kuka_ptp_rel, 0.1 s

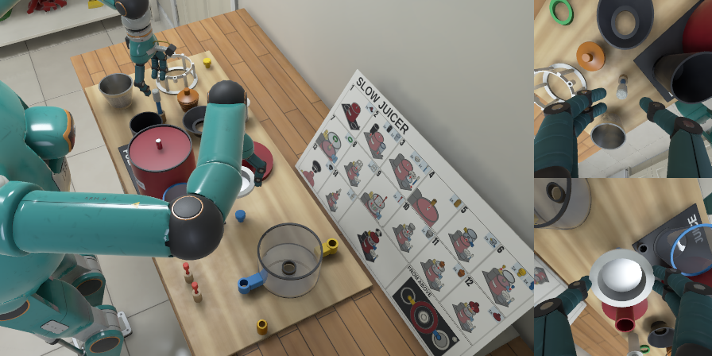R joints 86 56 -74 100 -90 85 93, 468 -164 139, 0 0 -100, -86 51 0, 80, tips 0 -51 146, 12 46 146, -12 47 147. L joints 80 68 -69 116 -91 87 -70, 412 218 148, 2 2 -100, -71 -71 -3, 45, tips 0 32 145, 12 -31 146, -12 -30 146. Torso joints 483. Base. Camera 217 -823 1007, 28 56 -78, 89 -45 0

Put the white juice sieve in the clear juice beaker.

R: PTP_REL {A1 0.74, A2 1.09, A3 0.82, A4 4.12, A5 1.00, A6 0.85, A7 3.29}
R: GRIP(65.2)
L: GRIP(45.5)
